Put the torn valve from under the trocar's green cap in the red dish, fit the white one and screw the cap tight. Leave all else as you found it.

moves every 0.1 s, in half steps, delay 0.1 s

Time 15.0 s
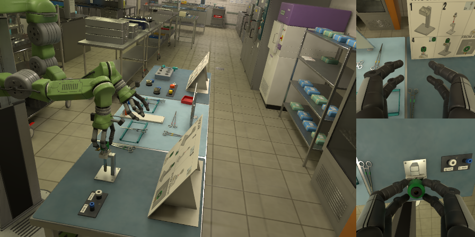C527 R438659484500600500481500402025t519479646i518520647m482521646r482480647e361601488 L472642531568572486480500402052t518534646i518466647m482467647r482534647e368635567

R498500499498498499500t500504500i500494499m500496500r500506499
Rt500499500i500499499m500496500r500505500
R497498501500492500500t500499500m500496500r500505500
R496498500500462500500m500496500r500505500
R496498500500428500500m500496500r500500499e504518498 Le503498499
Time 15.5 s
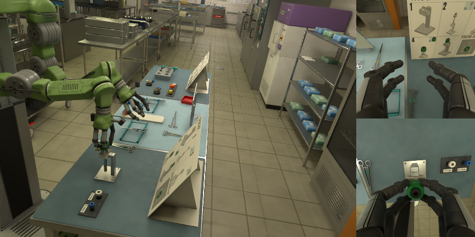C527 R439659484500600499483499401022t519481647i518518647m482516646r482485647e361601488 L472642531567572486480500402052t518534646i518466647m482467647r482534647e368635567

R497498501500404500500m500496500
R497498501500392500500i500499500m500496500r500499500
R497498501500388500500t500501500m500499500r500501500
R497500501500386500500t500506498i500492497m500494497r500508497
R497498501500386500500t500510497i500485495m500489495r500514495
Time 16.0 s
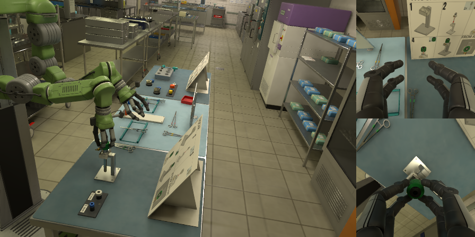C527 R439659484501600499571499429023t519481647i518519647m482511646r482486646e361606488 L472642531567573486480500402052t518534646i518466647m482467647r482534647e368635567

R497500501499386502500t500511495i500482493m500486493r500516493
R497500501499386502500m500488495r500510496
R497498501500386500500t499511496i500482493
R496498500500386500500
R494498501500386500500m500491496
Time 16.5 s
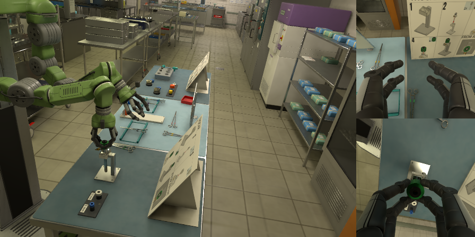C527 R439659484501600499597499526018t519483646i518517646m482507644r482493644e362610487 L472642531567573486480500402052t518534646i518466647m482467647r482534647e368635567

R494498501499388502500
R494498501499386502500
R496500500499386502500
R494500498499386502500
R493498500501386503500
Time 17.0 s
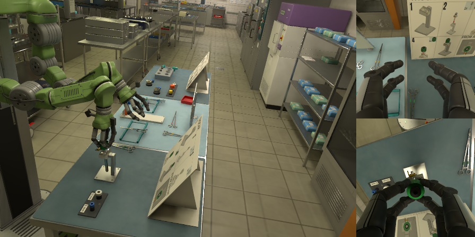C527 R439659484501600499526501597018t519483646i518517646m482507644r482493644e363613488 L472642531567573486480500402052t518534646i518466647m482467647r482534647e368635568

R494498498501386503500
R492498497500388500500
R492498497500386500500
R494498498500386500500
R495498497499386502500
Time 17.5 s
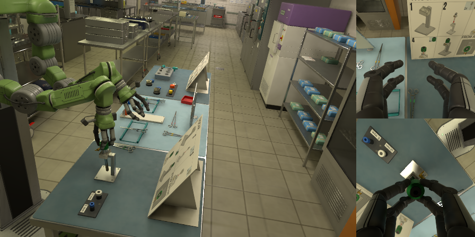C527 R439659484501600500437501578018t519483646i518517646m482507644r482493644e364616488 L472642531567573486480500402052t518534646i518466647m482467647r482534647e368635568

R495498497499388502500
R495498497500386500500
R495498497500386500500i500481492m500492497r500507498
R496498500499388502500
R496498500499396502500
